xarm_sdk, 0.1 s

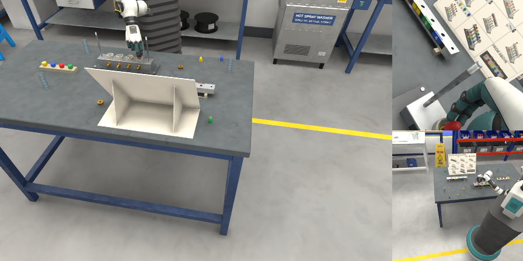R 490 -309 946, -2 -2 -100, 96 -27 -1, 11, tips 15 32 124, 24 58 125, 6 59 125, -10 43 56, -22 42 51. Base. Camera 1742 -703 1663, -60 36 -71, 51 86 1
arm.set_servo_cartesian([490.4, -309.5, 946.4, -179.2, 1.1, 74.6])
arm.set_gripper_position(97)
arm.move_thumb(15.0, 32.3, 124.4)
arm.move_index(23.7, 57.7, 125.4)
arm.move_middle(5.8, 58.9, 125.5)
arm.move_ring(-9.7, 42.6, 55.9)
arm.move_little(-21.6, 42.1, 50.7)
base.move(0.0, 0.0, 0.0)

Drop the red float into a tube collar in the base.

arm.set_servo_cartesian([490.7, -309.1, 943.4, -178.2, 0.3, 74.6])
arm.set_gripper_position(0)
arm.move_thumb(15.0, 41.2, 121.8)
arm.move_index(23.1, 54.6, 124.2)
arm.move_middle(5.7, 53.3, 122.9)
arm.move_ring(-9.8, 42.7, 55.8)
arm.move_little(-22.0, 42.1, 50.4)
base.move(-0.1, -0.1, 0.0)
